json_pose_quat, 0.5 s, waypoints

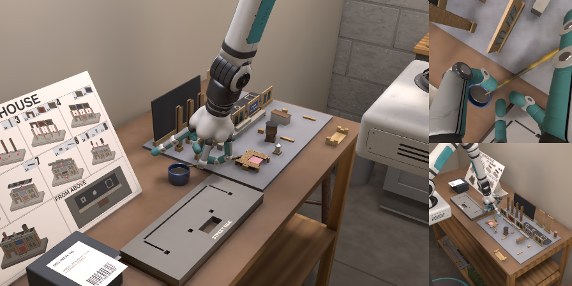R 559 73 49, 27 0 -96, -88 41 -25, 26, tips 0 -21 132, 113 -36 129, 13 16 132, -12 17 132, -111 -36 131. Base. Camera -16 952 690, 45 -74 -49, -84 -54 4
{"arm": {"position": [0.559, 0.073, 0.049], "rotation": [0.115, -0.537, 0.833, -0.075], "gripper": 0.026, "thumb": [0.000, -0.021, 0.132], "index": [0.113, -0.036, 0.129], "middle": [0.013, 0.016, 0.132], "ring": [-0.012, 0.017, 0.132], "little": [-0.111, -0.036, 0.131]}, "base": [0.000, 0.000, 0.000]}

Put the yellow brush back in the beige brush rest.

{"arm": {"position": [0.564, 0.073, 0.028], "rotation": [0.113, -0.539, 0.832, -0.067], "thumb": [0.000, -0.021, 0.131], "middle": [0.013, 0.017, 0.132], "little": [-0.114, -0.037, 0.128]}}
